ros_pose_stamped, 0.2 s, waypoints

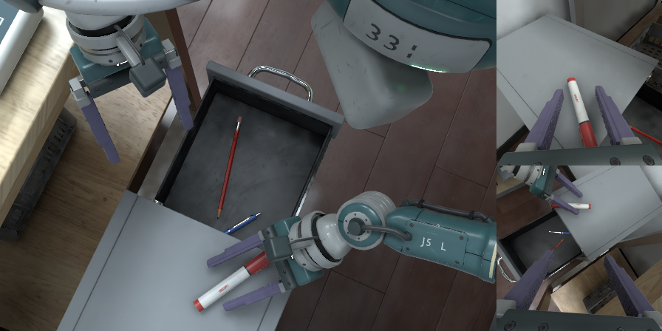R 280 -218 310, 35 27 -90, 78 -62 12, 80. L 397 -79 143, 58 -56 -60, -70 -72 0, 50. Camera 388 -40 965, -18 -9 -98, -40 91 -1
right_pose: {position: {x: 0.2803, y: -0.2176, z: 0.3104}, orientation: {x: -0.871, y: -0.436, z: -0.224, w: 0.041}}
right_gripper: {position: 0.0800}
left_pose: {position: {x: 0.3968, y: -0.0789, z: 0.1426}, orientation: {x: 0.828, y: -0.336, z: 0.417, w: 0.168}}
left_gripper: {position: 0.0500}

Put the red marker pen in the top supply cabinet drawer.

left_pose: {position: {x: 0.3986, y: -0.0781, z: 0.1356}, orientation: {x: 0.828, y: -0.336, z: 0.416, w: 0.168}}
